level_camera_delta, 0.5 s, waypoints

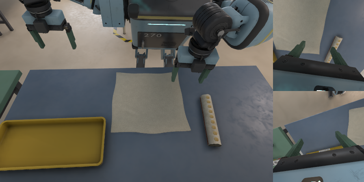R -291 365 478, 0 100 0, 100 0 -3, 110. L 184 412 356, -1 100 0, 100 1 -7, 86. Base. Camera 557, 1 81 59, 100 -1 0

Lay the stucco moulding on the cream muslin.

R500500500500500500500 L589566457500503499488 B500500500
